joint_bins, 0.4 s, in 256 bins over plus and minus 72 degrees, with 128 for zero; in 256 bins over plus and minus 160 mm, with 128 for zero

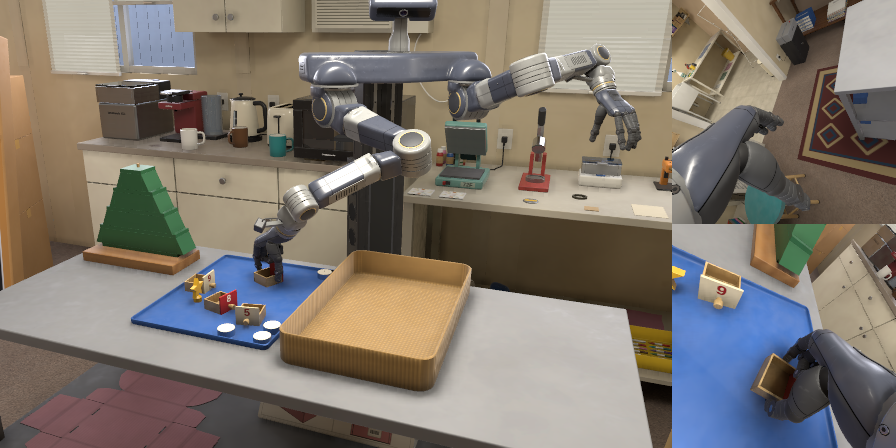R joints -19 72 115 97 -108 -60 86, 245 -446 29, 0 0 -100, -90 -43 0, 38, tips 15 10 124, 15 83 126, 6 43 73, -10 41 63, -22 40 56. L joints 4 109 79 101 -75 -106 -100, 366 473 335, 0 0 -100, -100 0 0, 96, tips 15 12 123, 21 -106 124, 4 -106 125, -13 -107 122, -28 -104 102. Torso joints 617. Base. Camera 1631 -737 629, -90 31 -32, 32 95 0

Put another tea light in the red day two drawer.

128 133 121 130 124 123 124 84 128 132 128 129 125 128 128 128 128 128 127 130 128 127 130 128 128 128 128 128 128 128 255 128 128 128 128 128 128 128 128 128 128 128 128 128 128 128 128 128 128 128
